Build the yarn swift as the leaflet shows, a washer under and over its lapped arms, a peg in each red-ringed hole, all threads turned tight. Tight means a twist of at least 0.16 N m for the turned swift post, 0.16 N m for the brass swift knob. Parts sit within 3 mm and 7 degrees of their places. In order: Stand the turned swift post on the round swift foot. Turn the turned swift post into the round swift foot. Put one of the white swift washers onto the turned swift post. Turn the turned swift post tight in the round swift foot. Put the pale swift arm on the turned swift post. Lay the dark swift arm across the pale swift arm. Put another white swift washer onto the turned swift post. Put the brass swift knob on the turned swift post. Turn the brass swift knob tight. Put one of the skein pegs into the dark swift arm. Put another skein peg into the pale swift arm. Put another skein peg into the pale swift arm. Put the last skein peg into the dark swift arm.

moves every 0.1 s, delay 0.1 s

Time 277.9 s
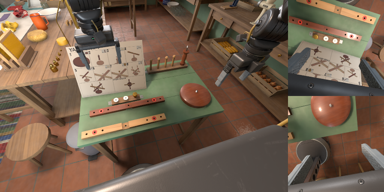C553 R590590336500600500596500529110e632501295 L462574343500600500404500471110e421502296

hold
R500497500 L500497500
R500491500e500491500 L500491500e500491500
R500483500e500482500 L500483500e500482500
R500475499e500476500 L500475499e500476500
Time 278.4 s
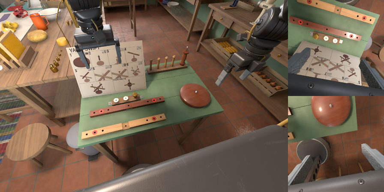C553 R590590336500600500596500529110e632501294 L462574343500600500404500471110e422502296

R500471499e500474498 L499471499e501474499
R499473500e500475499 L500473499e501475499
R500476500e499476500 L500475500e501476499
R500478500e500478500 L500478500e500478500
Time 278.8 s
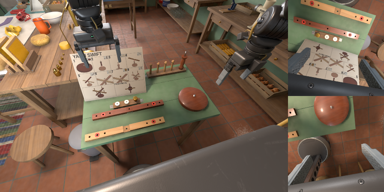C553 R590588336500600500596500529110e632501294 L462573343500600500404500471110e422501296

R500478500e500478500 L500478501e500478500
R500482500e501480502 L500483500e498481501
R500489499e501486503 L500490499e498487502
L499497499
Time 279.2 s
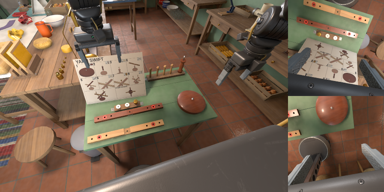C553 R590590336500600500596500529110e632501295 L462574343500600500404500471110e422502296

hold
hold
hold
hold
B500500499
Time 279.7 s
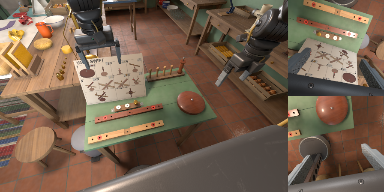C553 R590590336500600500596500529110e632501294 L462574343500600500404500471110e421502296

R499500500 B500500495
B500500487
B500500478
R502500499 L502500500 B500500470
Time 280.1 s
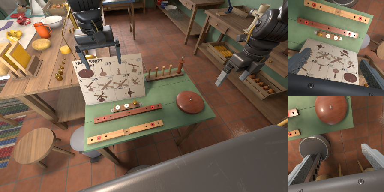C553 R590590336500600500596500529110e633501293 L462574343500600500404500471110e423502297

B500500463
B500500456
L501499500 B500500450
B500500443
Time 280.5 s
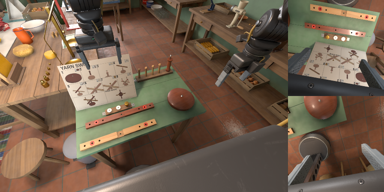C553 R590590336500600500596500529110e634502292 L462575343500600500404500471110e423502298

R501499499 B500500437
B500500432
B500500428
B500500425
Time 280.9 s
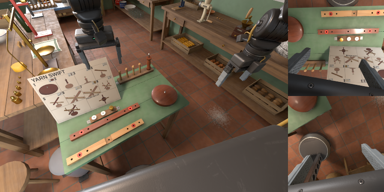C553 R591590335500600500596500529110e635502290 L462574343500600500404500471110e424502299

B500500422
L500500499 B500500419
R500500499 B500500417
B500500418
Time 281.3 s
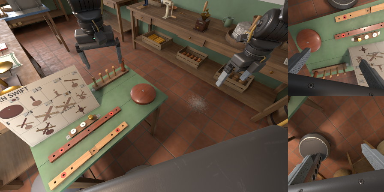C553 R591590335500600500596500529110e635502290 L462575343500600500404500471110e425502299

B500500418
B500500418
B500500420
B500500423
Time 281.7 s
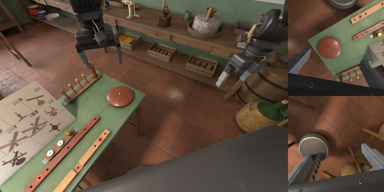C553 R591590335500600500596500529110e635502290 L462575343500600500404500471110e424502299

B500500427
B500500431
B500500436
R499499500 B500500442
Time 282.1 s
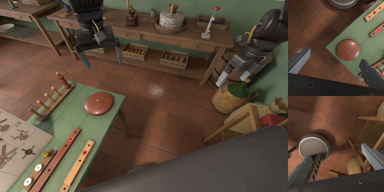C553 R591590335500600500596500529110e634502291 L462574343500600500404500471110e424502298

B500500448
L498500500 B500500455
B500500462
R499500500 B500500470
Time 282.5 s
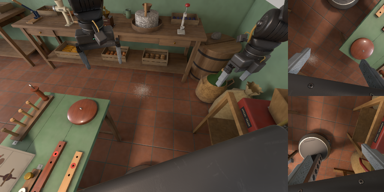C553 R591590336500600500596500529110e633502293 L462574343500600500404500471110e423502297

R498500500 B500500477
B500500485
R498499501 L498500499 B500500493
B505500499
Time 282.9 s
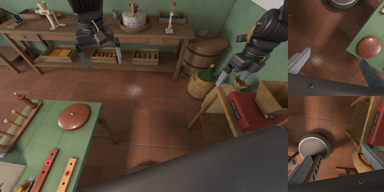C553 R590590336500600500596500529110e632502294 L462574343500600500404500471110e421502296

B515500501
B527500500
B539500500
B549500501
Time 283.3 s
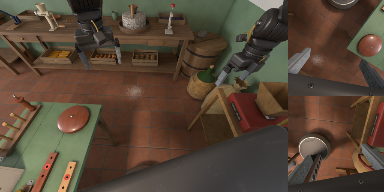C553 R590590336500600500596500529110e631502299 L462574343500600501404500471110e420502301

B556500501
B562500500
B563500500
B563500500
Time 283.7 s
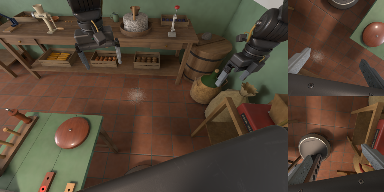C553 R590590336500600500596500529110e631501298 L462575343500600500404500471110e420502300

B560500500
B556500500
L500499499 B548500500
B537500500
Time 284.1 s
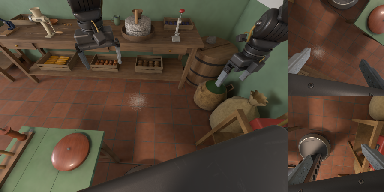C553 R590590336500600499596500529110e632501296 L462575342500600500404500471110e421502298

B525500500
B513500500
hold
B501500500
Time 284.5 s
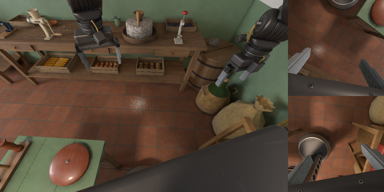C553 R590590336500600499596500529110e632501294 L462575342500600500404500471110e422502295

hold
B502500500
B504500500
B505500500
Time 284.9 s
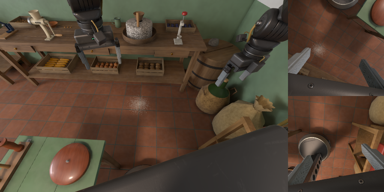C553 R590590336500600500596500529110e632501295 L462574343500600500404500471110e421502297

B505500500
B506500500
B507500500
B508500500
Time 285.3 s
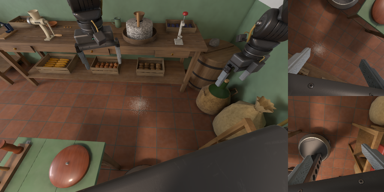C553 R590590336500600500596500529110e632501295 L462574343500600500404500471110e421502297

B509500500
B509500500
B509500500
B510500500
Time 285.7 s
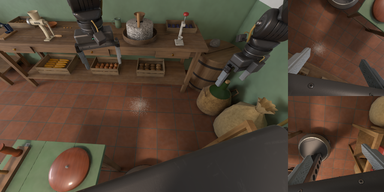C553 R590590336500600500596500529110e632501295 L462575343500600500404500471110e421502296

B510500500
B510500500
B511500500
B511500500
